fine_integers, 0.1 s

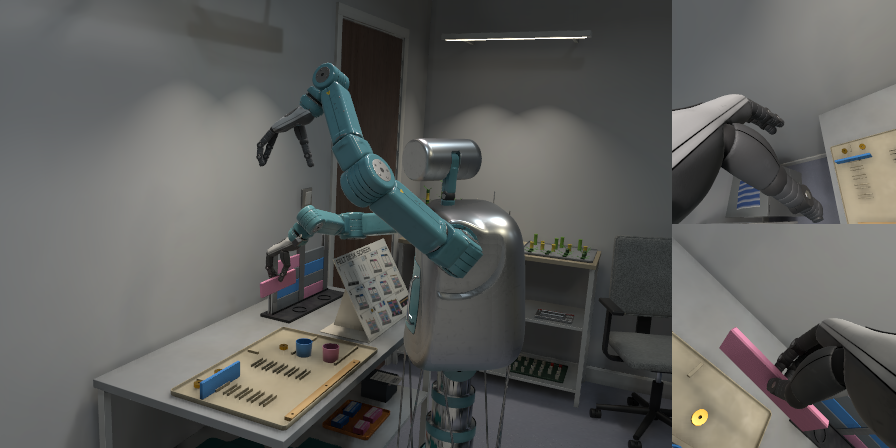R 545 -148 231, -1 -3 -100, 92 -39 0, 3, tips 17 39 123, 21 58 124, 4 56 122. L 478 184 624, 0 0 -100, -100 0 0, 96, tips 15 12 123, 21 -106 124, 4 -106 125. Base. Camera 264 1648 750, 6 -98 -18, -100 -7 4
54504,-14813,23112,26007,17280,-381,340,1745,3875,12267,2143,5826,12384,375,5604,12202,47839,18368,62411,22201,-22193,-34,9600,1520,1198,12310,2118,-10567,12424,410,-10621,12529,0,0,0

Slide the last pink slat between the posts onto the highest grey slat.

53519,-20092,24581,25994,17285,-601,0,1830,5229,11738,2082,5100,12113,437,5017,11896,47831,18369,62416,22207,-22195,-41,9600,1520,1198,12310,2118,-10567,12424,410,-10621,12529,12,23,2
